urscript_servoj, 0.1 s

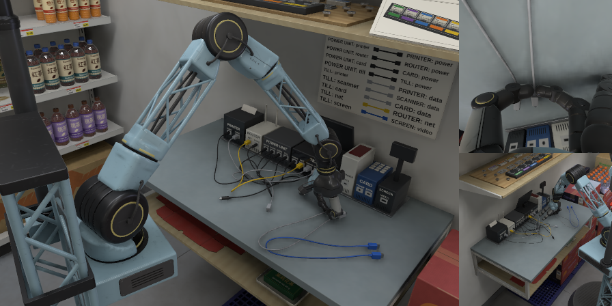R joints -16 40 -27 105 32 31 -109, 759 -64 5, 18 -4 -98, 21 98 0, 1, tips 0 -15 158, 30 124 158, 0 10 160, -30 124 157. Torso joints 457. Base. Camera -126 -818 851, 47 73 -49, 85 -53 2
servoj([-0.2715, 0.7066, -0.4698, 1.8365, 0.5593, 0.5350, -1.8945])
rq_move(253)
set_thumb([0.000, -0.015, 0.158])
set_index([0.030, 0.124, 0.158])
set_middle([0.000, 0.010, 0.160])
set_ring([-0.030, 0.124, 0.157])
set_torso([0.457])
set_base([0.000, 0.000, 0.0000])

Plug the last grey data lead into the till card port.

servoj([-0.2782, 0.7109, -0.4753, 1.8369, 0.5564, 0.5305, -1.8891])
rq_move(255)
set_thumb([0.000, -0.004, 0.151])
set_index([0.030, 0.115, 0.165])
set_middle([0.000, -0.008, 0.149])
set_ring([-0.030, 0.117, 0.164])
